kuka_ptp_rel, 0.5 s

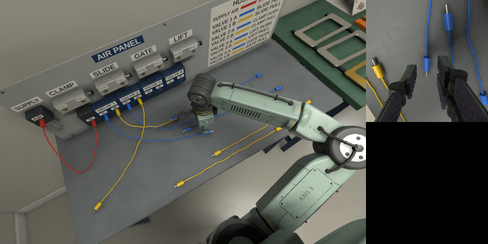R joints 84 111 -77 120 113 -92 145, 595 -134 87, -1 -4 -100, 96 -27 0, 28. Torso joints 600. Base. Camera 338 38 753, 42 -15 -89, -48 -88 -8

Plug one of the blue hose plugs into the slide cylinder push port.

PTP_REL {A1 -0.23, A2 -3.34, A3 -5.16, A4 2.87, A5 -5.48, A6 3.31, A7 1.38}
